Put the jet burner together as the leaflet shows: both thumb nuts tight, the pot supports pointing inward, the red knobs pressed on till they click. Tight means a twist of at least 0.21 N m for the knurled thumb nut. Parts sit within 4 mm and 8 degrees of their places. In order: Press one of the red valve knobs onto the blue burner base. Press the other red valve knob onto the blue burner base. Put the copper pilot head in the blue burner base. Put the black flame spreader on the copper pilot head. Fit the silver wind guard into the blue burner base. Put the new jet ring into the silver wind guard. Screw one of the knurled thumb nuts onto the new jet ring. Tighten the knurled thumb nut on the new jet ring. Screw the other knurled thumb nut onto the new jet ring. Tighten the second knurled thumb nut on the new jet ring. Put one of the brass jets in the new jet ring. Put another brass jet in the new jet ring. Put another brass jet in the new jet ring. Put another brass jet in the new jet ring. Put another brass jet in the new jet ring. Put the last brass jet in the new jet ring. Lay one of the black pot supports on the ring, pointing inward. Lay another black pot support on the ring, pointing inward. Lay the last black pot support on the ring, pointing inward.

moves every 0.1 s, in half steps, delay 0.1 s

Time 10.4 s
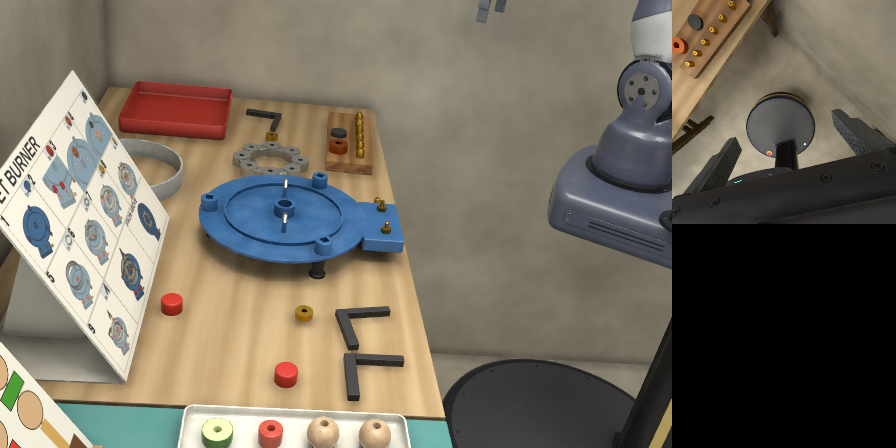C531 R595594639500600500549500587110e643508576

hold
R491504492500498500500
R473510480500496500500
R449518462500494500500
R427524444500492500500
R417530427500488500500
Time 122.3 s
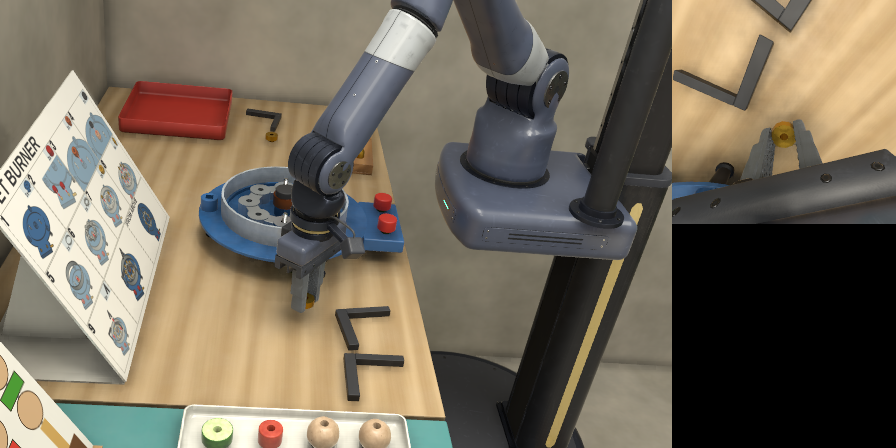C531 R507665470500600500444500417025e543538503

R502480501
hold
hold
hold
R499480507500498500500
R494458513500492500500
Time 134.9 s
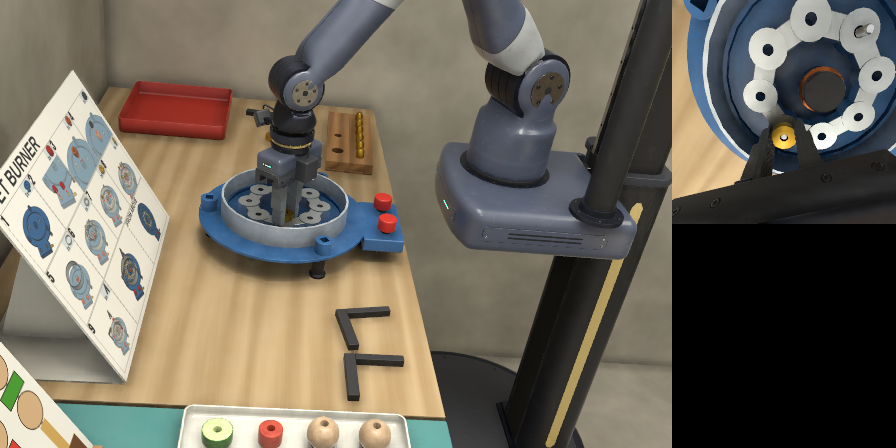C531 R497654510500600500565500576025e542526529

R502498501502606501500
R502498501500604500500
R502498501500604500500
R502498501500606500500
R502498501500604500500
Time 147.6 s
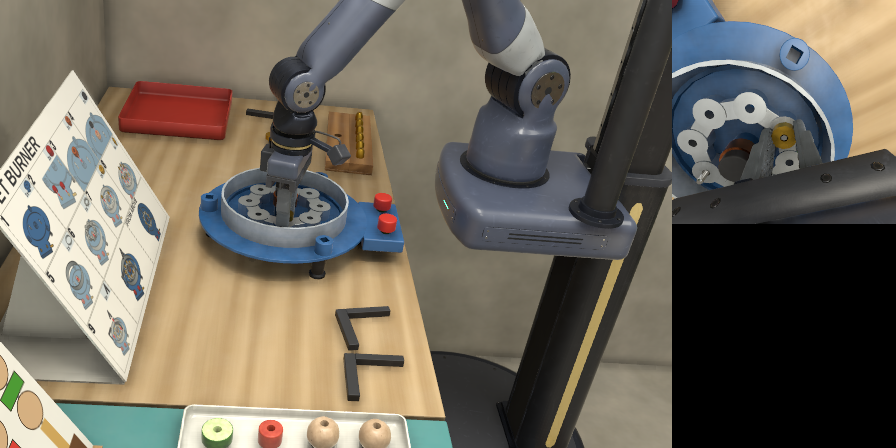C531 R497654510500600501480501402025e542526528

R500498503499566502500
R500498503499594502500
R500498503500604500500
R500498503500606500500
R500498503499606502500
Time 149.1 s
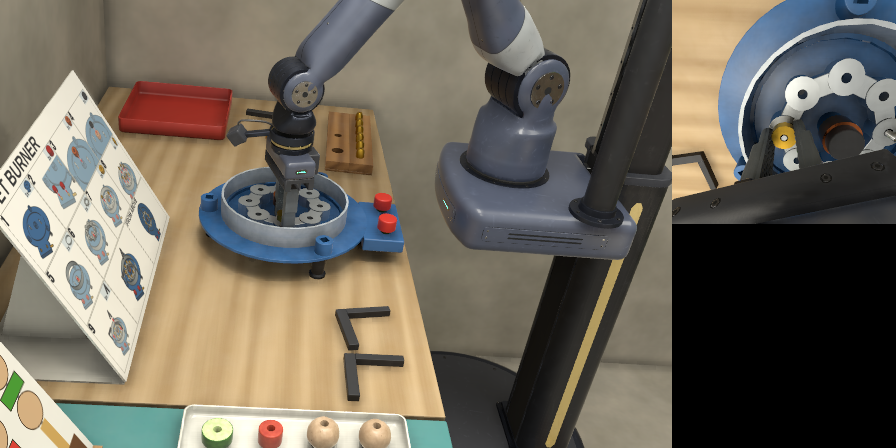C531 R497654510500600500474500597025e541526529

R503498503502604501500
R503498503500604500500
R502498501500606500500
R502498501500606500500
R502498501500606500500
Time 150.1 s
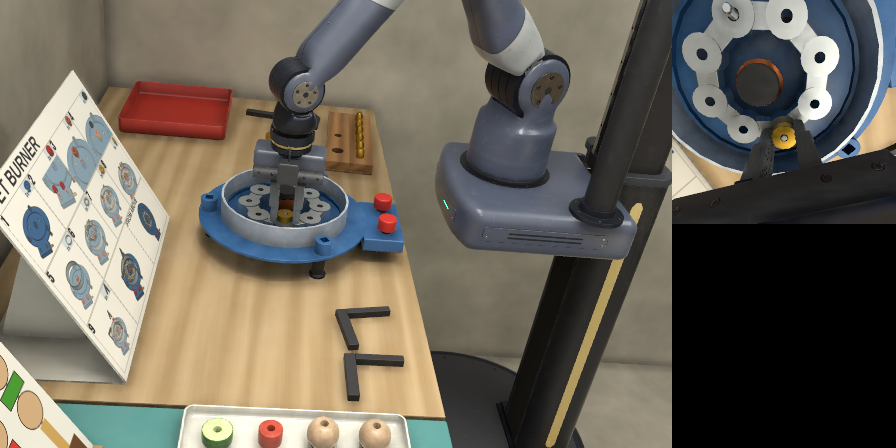C531 R497654510500600500599500487025e541526529

R502498501500604500500
R502498501500606500500
R502498501500584500500
R502498501500540500500
hold
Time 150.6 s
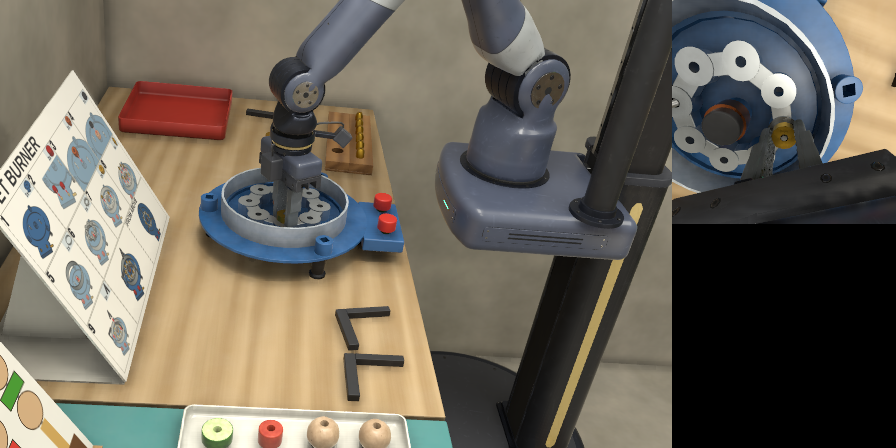C531 R497654510500600500558500419025e541526529

hold
R502498501500500500515
R502498501500500500510
hold
hold
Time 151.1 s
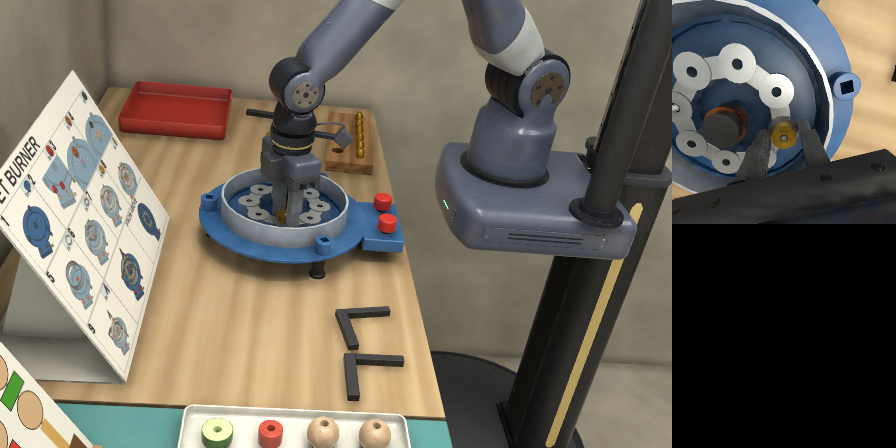C531 R497654510500600500554500416035e541526529

R502500501500492500500
R502500501500456500500
R502500501500418500500
R500498503500398500500
R500498503500396500500
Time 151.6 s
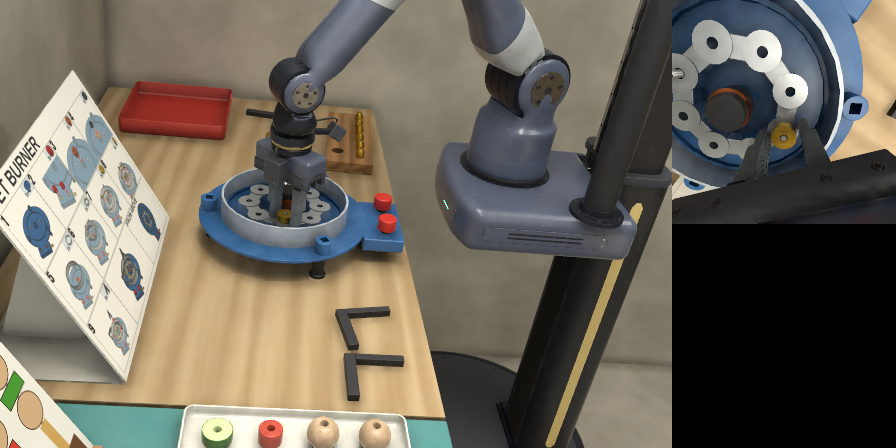C531 R497654510500600501584500446035e541526528

R502498501500396500500
R502498501500394500500
R502498501500394500500
R502500501500394500500
R502500501498396499500
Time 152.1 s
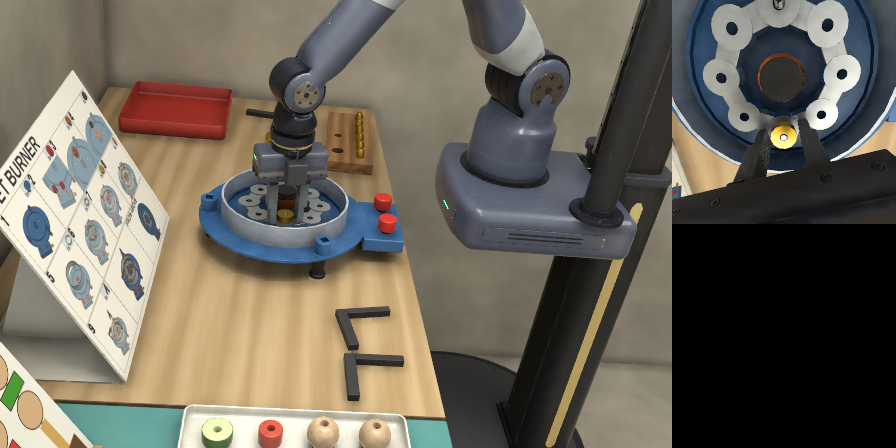C531 R497654510500600501592500540035e542526528

R502500501498396499500
R500498503500396500500
R502498501500398500500
R502498501500394500500
R502498501500394500500
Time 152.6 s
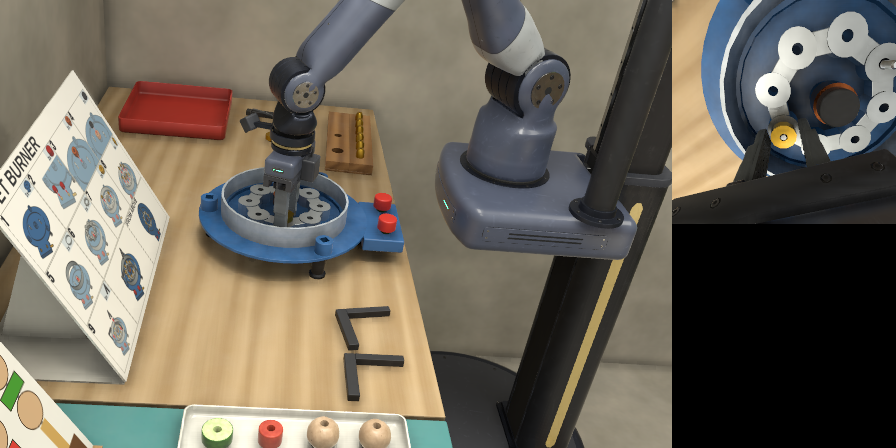C531 R497654510500600500529500596035e541526529

R502498501500394500500
R502500501500396500500
R502500501500396500500
R502498501500396500500
R502498501500396500500
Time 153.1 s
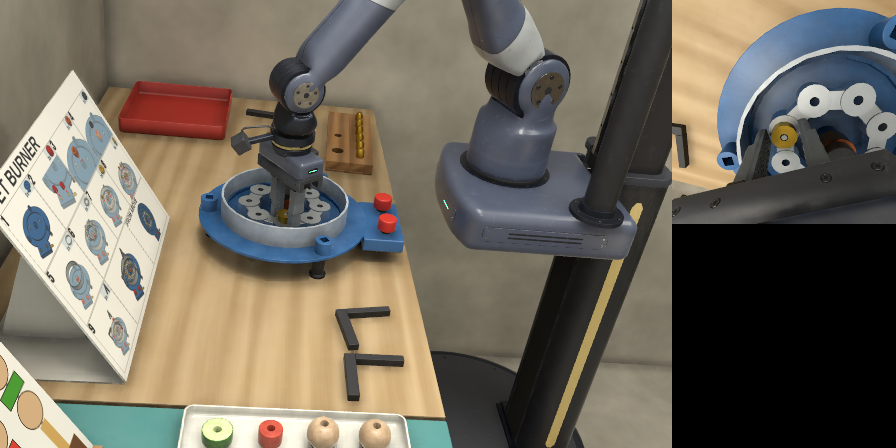C531 R497654510500600500436500576035e541526528

R500498503500396500500
R500500503500394500500
R502500501500396500500
R502498501500396500500
R502498501500400500500
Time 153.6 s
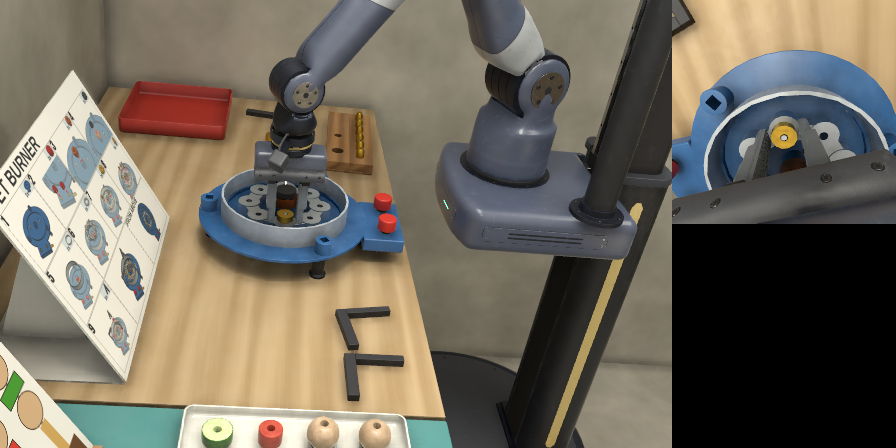C531 R497654510500600500402500480035e541526529

R502498501500438500500
hold
hold
R500500503500500500465
hold
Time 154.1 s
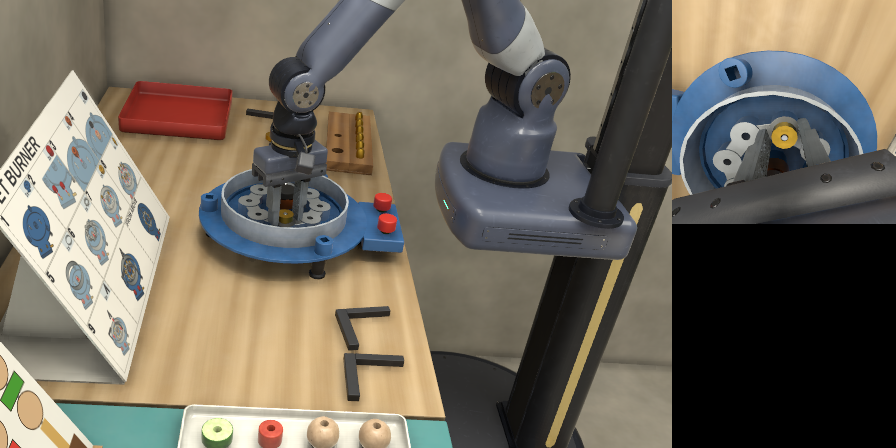C531 R497654510500600501416500445035e541526528

hold
R502498501
R502498501500508500500
R502498501500544500500
R502498501500584500500
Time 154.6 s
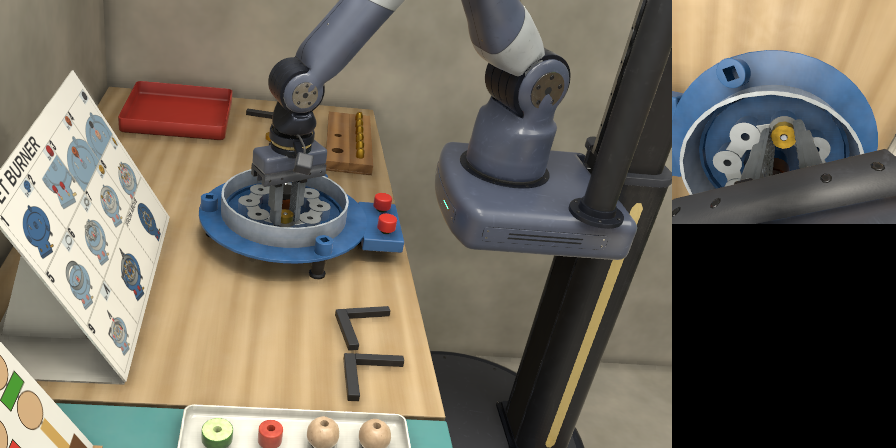C531 R497654510500600501413500451025e541526528

R502498501499602502500
R502498501500606500500
R502498501500606500500
R502498501500608500500
R502498501500606500500
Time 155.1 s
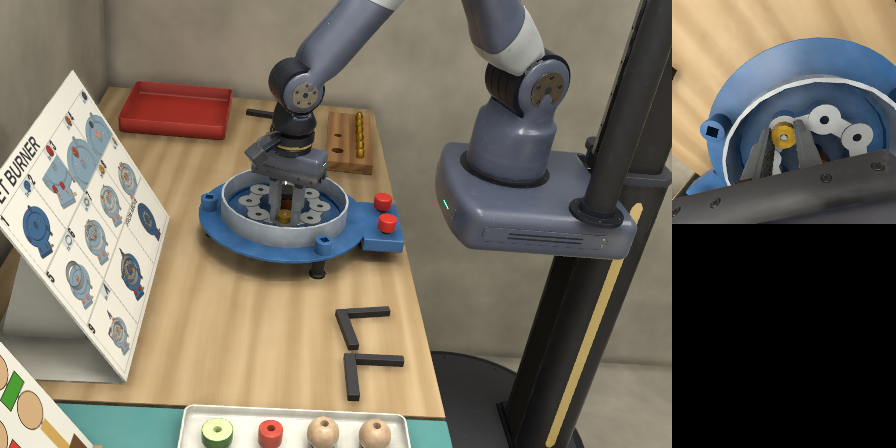C531 R497654510500600500409500543025e541526529

R502498501502604501500
R502498501502606501500
R502498501500604500500
R502498501500604500500
R502498501500606500500
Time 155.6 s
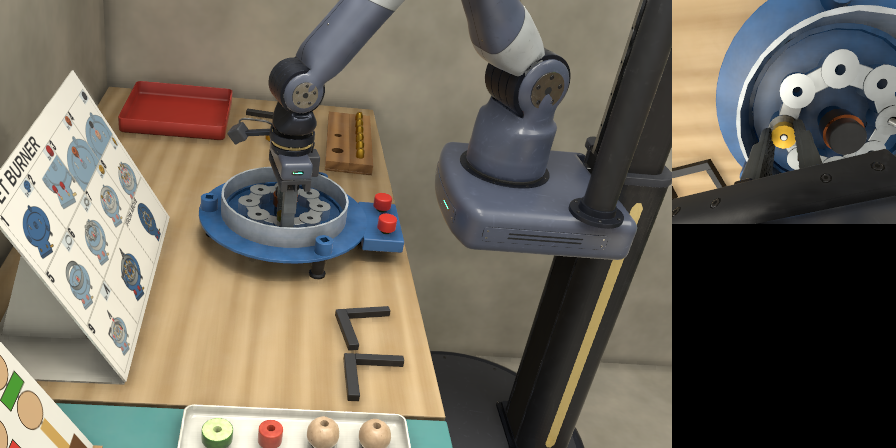C531 R497654510500600500485500599025e541526528

R502498501500606500500
R502498501502606501500
R500498503502606501500
R500498503500606500500
R500498503500606500500
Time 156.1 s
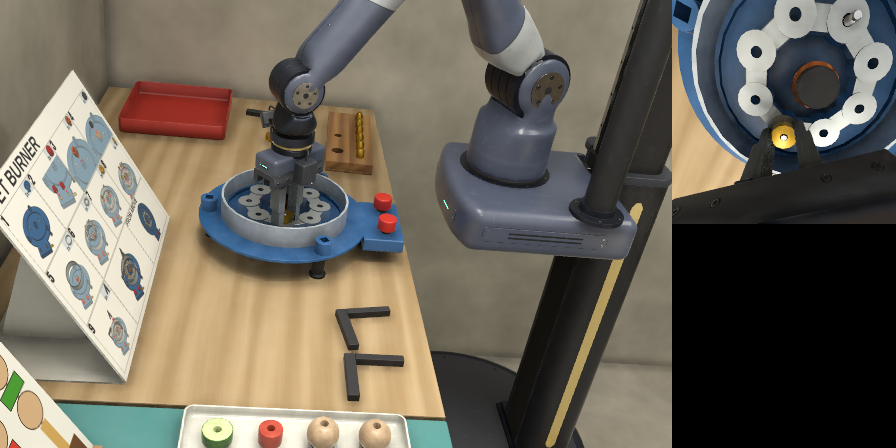C531 R497654510500600500575500566025e541526528

R502498501500598500500
R502498501500566500500
hold
hold
hold
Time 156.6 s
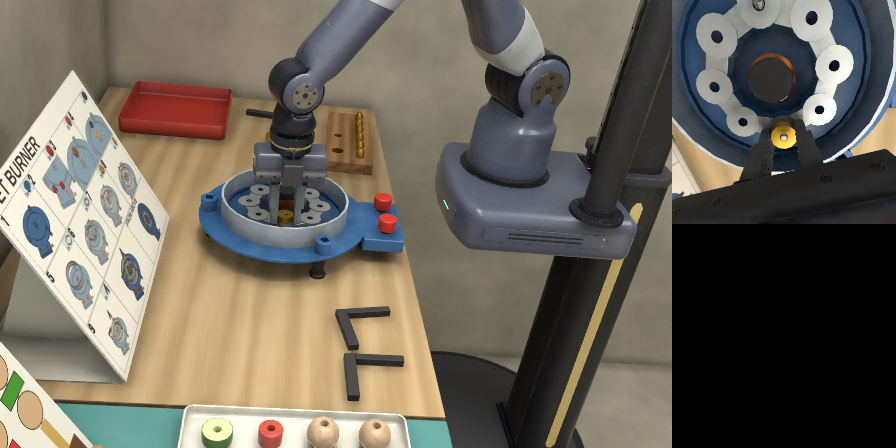C531 R497654510500600500599500517027e541526528

R502498501500504500514
R502498501500504500512
hold
hold
R500488503
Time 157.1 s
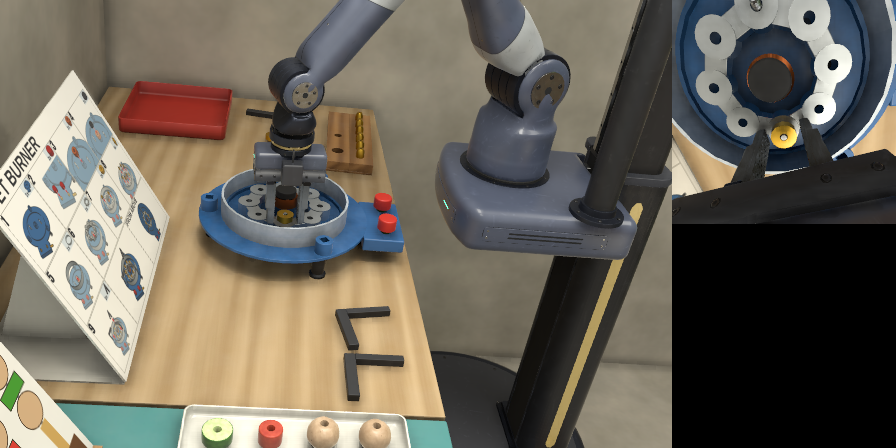C531 R497654510500600500599500515039e541526528

R500466503
R491446514499492502508
R476436532500480500500
R464446556500470500500
R456468570500462500500
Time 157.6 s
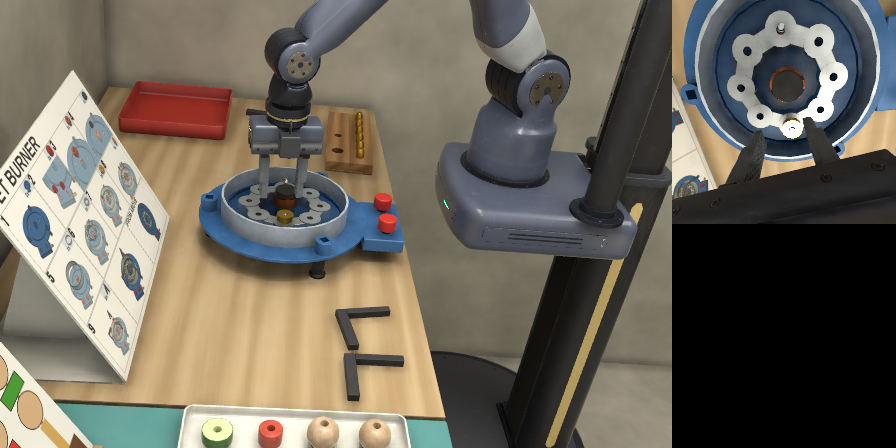C531 R493643515500600500597500525047e546522533

R453486583500458500500
R454498589500456500500
R457504594502454501500
R458508606502450501500
R464510614500448500500
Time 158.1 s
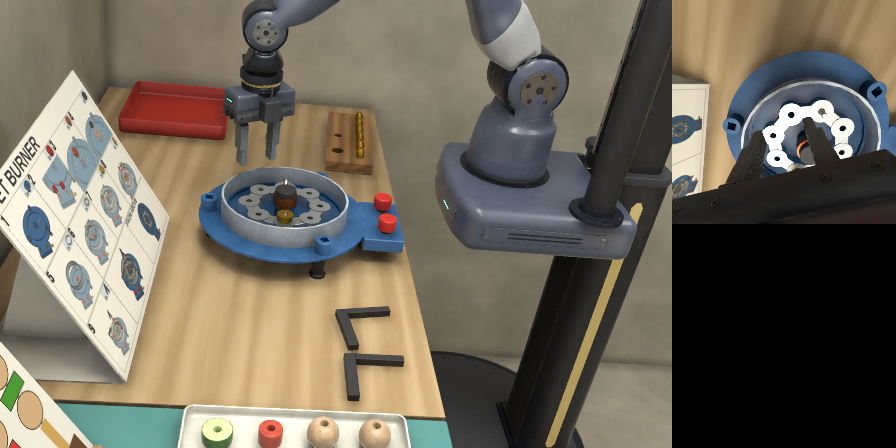C531 R481641539500600500579500561047e542522544

R469510620500446500500
R476510621502448501500
R483512622502448501500
R490512623502448501500
R498512624502448501500
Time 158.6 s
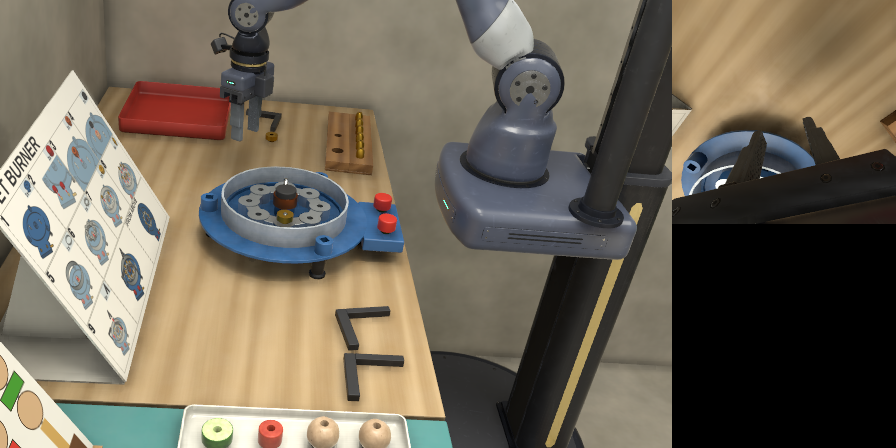C531 R474644571500600500540500592047e536527559

R506512620503450500500
R511510617503452500500
R515510609500456500500
R520512603500458500500
R523516593502462501500
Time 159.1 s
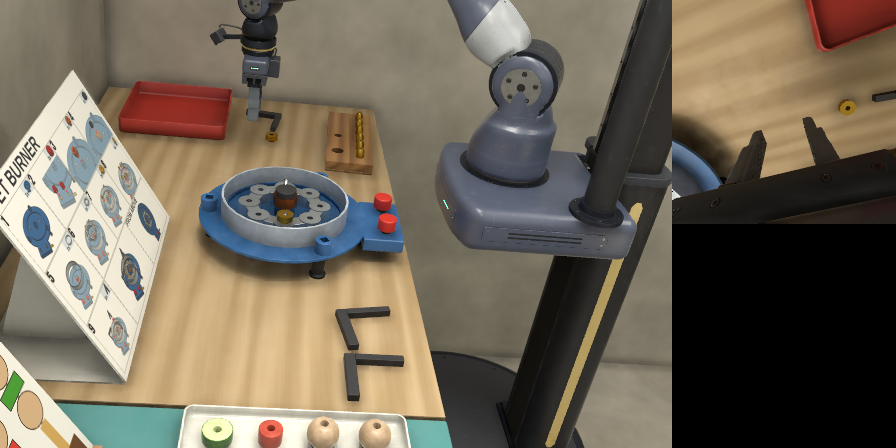C531 R477648603500600500497500600047e535532576

R526518587502464501500
R528526584502466501500
R530536576501468498500
R525538558501476498500
R514534530502488501500
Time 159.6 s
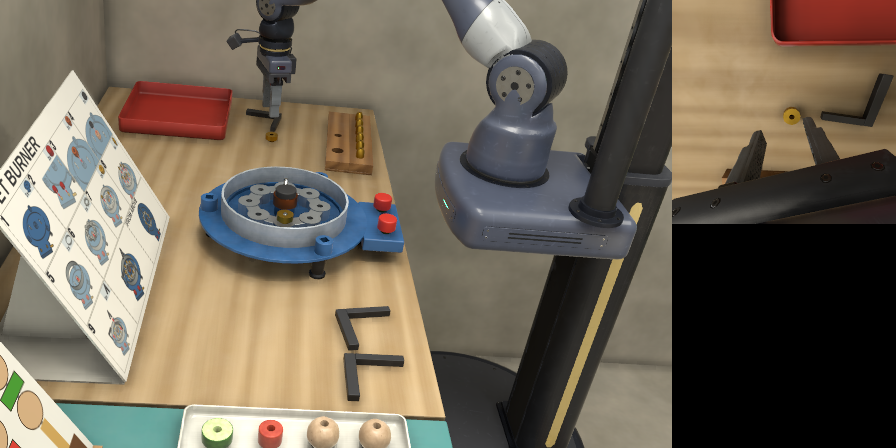C531 R484655625501600500465500594047e536538589

R507526514502494501500
R503516503
R500506500
hold
hold
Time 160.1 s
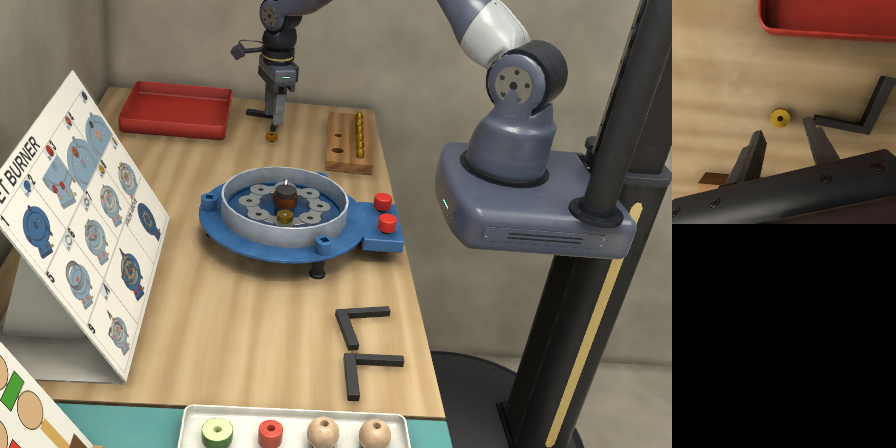C531 R485660628500600500461500592047e534542593

hold
hold
hold
R503498497
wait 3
R500514497
R500528494
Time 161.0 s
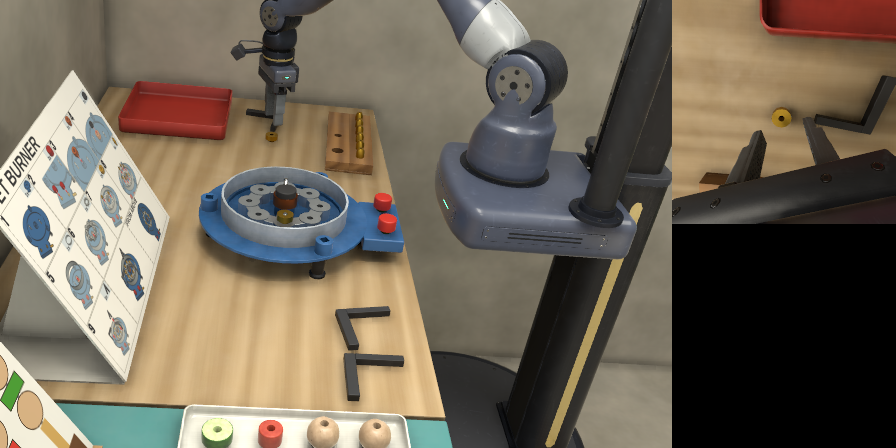C531 R485660628500600501461500592047e534542593

R500538494
R501540496
R503534497
R501522498
R501512498
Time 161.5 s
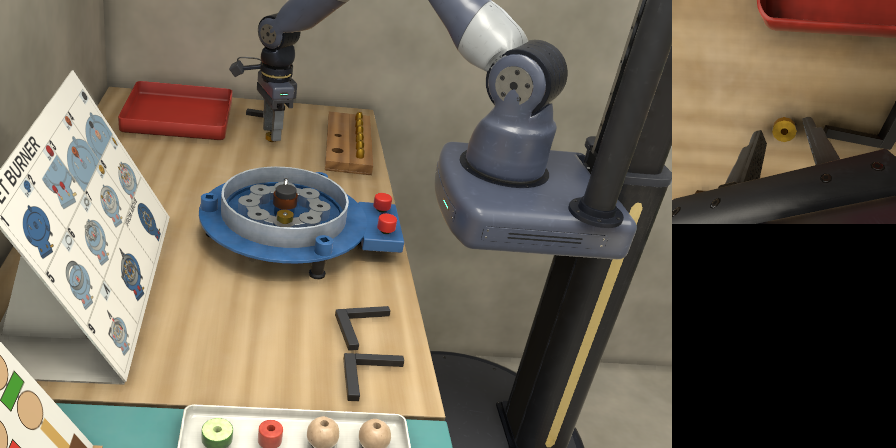C531 R485670627500600500461500592047e531548594

R500506500
hold
hold
R503498500500500500460
R503498500500500500460
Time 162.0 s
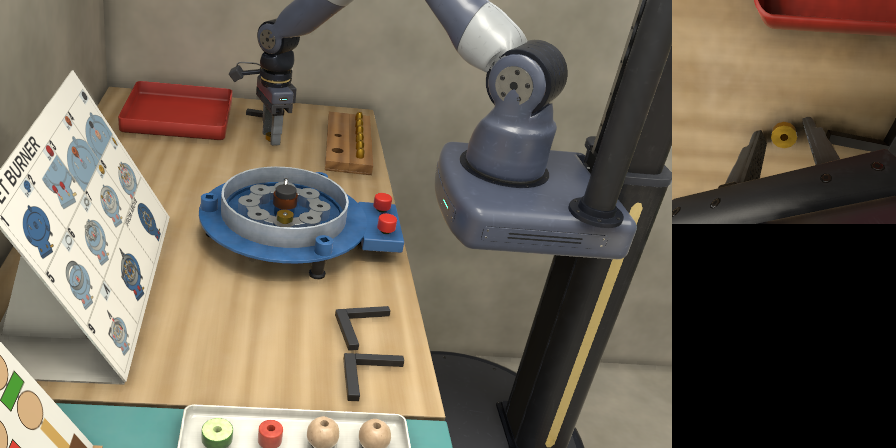C531 R485672627500600500461500592047e530549595

R501500498500500500460
R501500498
hold
hold
R501496498
R501478498
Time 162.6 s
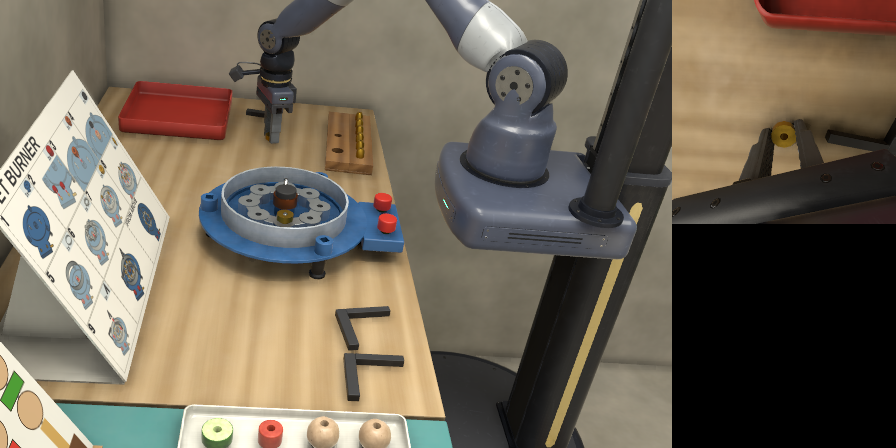C531 R485672627500600500461500592027e530549595

R501458498
R503448500
R502454501
R500472500
R500488500
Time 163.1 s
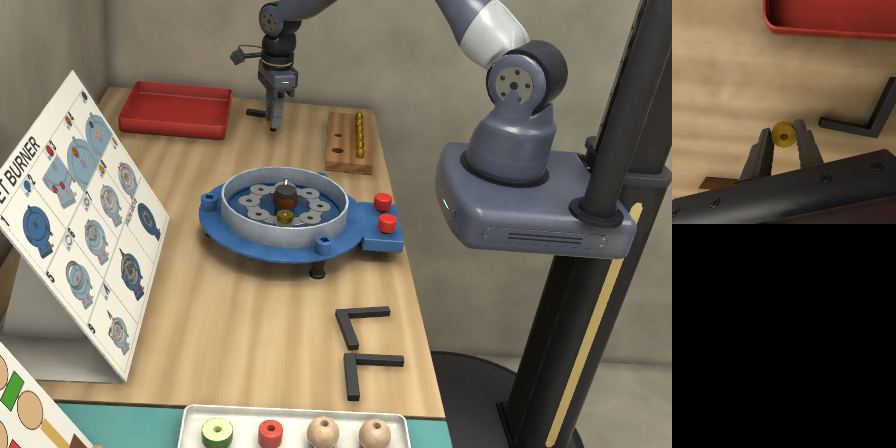C531 R485662627500600501461500592027e533543593

hold
hold
R497488482500488500500
R491476464500472500500
R489472448500460500500
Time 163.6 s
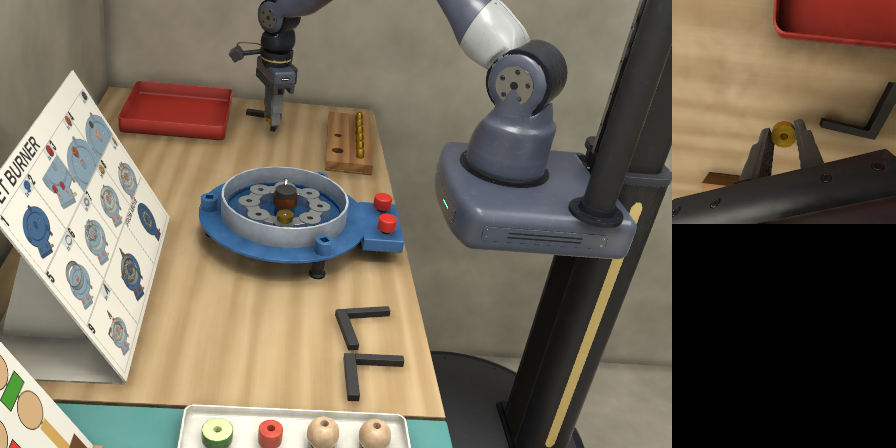C531 R484660624500600500456500590027e534542592

R489474438500452500500
R489478433499446502500
R490482431499446502500
R493484431500446500500
R494484432500446500500
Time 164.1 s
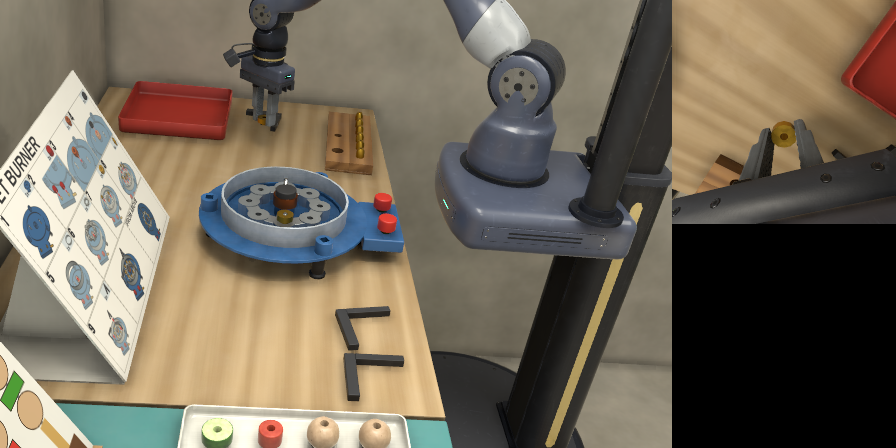C531 R481654607500600500420500560027e534536582

R497484429500444500500
R501486425500440500500
R504482409500424500500
R511480397498412499500
R518478389498406499500
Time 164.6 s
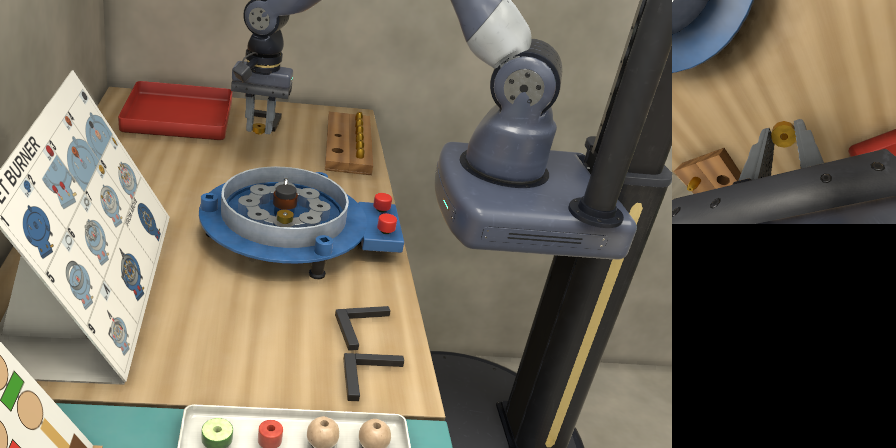C531 R480650586500600501400500501027e535530570

R522482393500408500500
R525484408499418502500
R526486423497428500500
R526488435498438499500
R526492441500444500500
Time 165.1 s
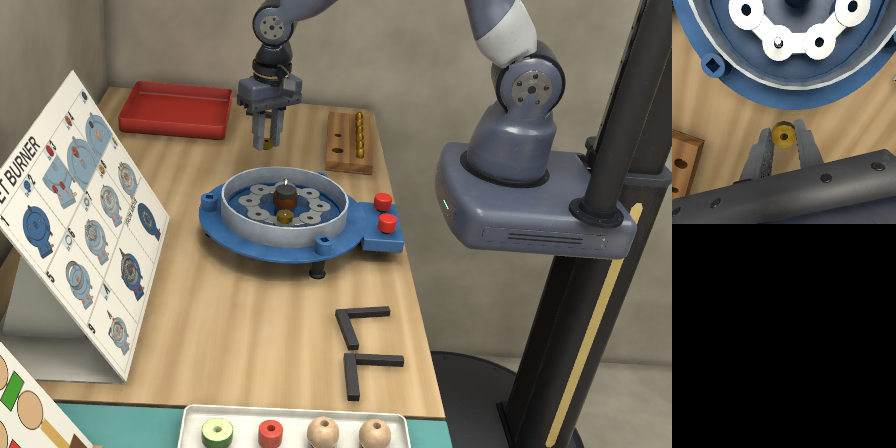C531 R485646562500600500424500435027e540523556

R525492445500446500500
R527494447498446499500
R530498449498446499500
R530504452500446500500
R525508464500458500500
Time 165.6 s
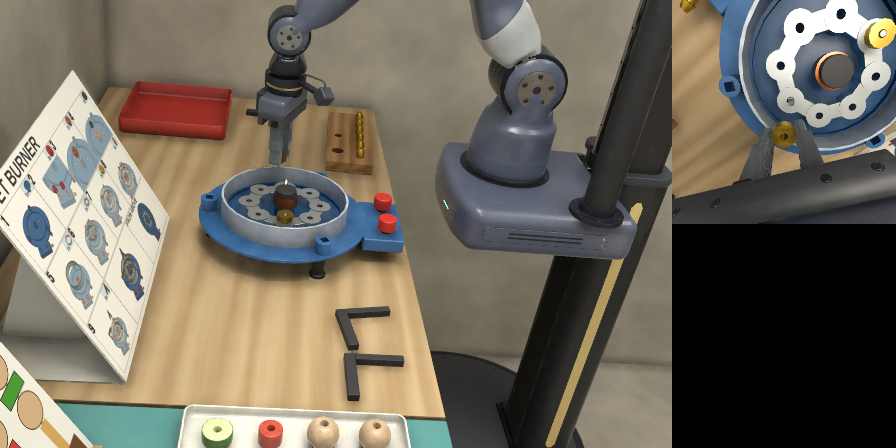C531 R493645545500600501471501404027e545520549

R519512474500472500500
R509512489497486500500
R504510498
R502506501500500500500
hold
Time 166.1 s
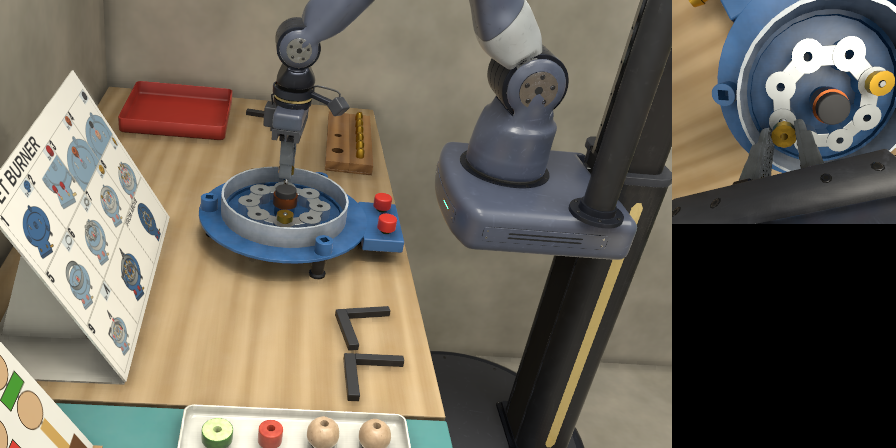C531 R496648540500600500490500401027e545520546

hold
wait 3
R502498504
hold
hold
hold
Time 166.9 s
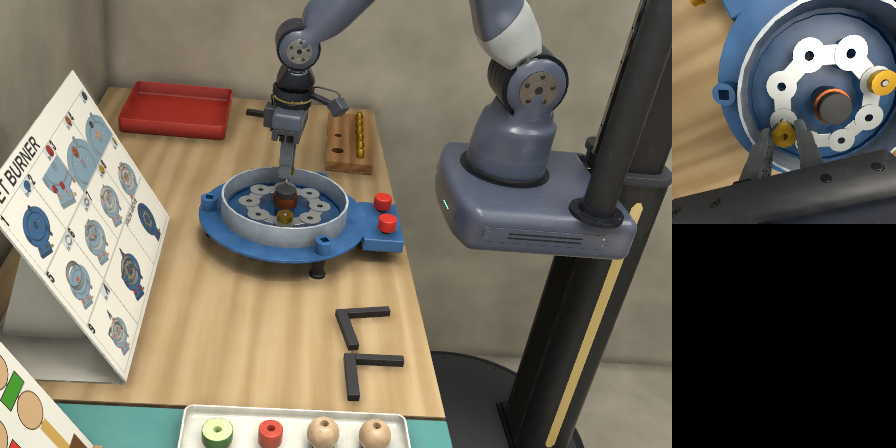C531 R496648541500600500490500401027e544521546

R502504501
R502510501
R503516500
R503518500
R502516501
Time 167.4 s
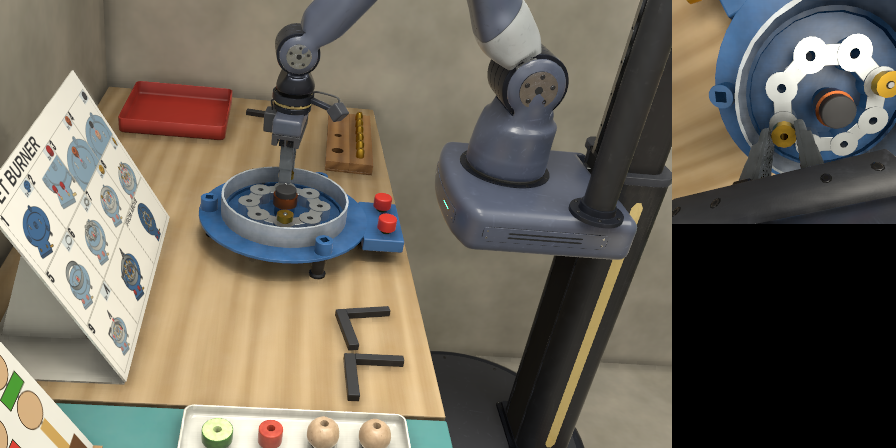C531 R496651541500600500490500401027e543522545

R502514501
hold
R502504501
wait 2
R502504501500544500500
R502504501500588500500
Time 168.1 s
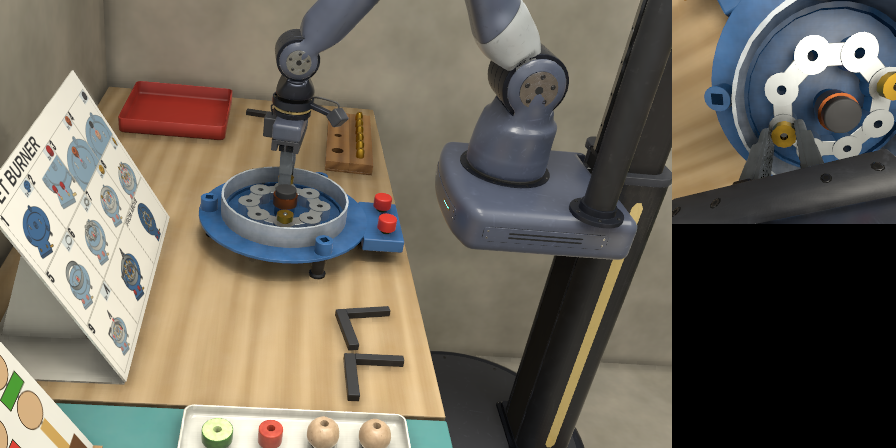C531 R496652541500600500490500401027e541523545

R502504501500604500500
R502504501500604500500
R502504501500606500500
R502504501500608500500
R502504501500604500500
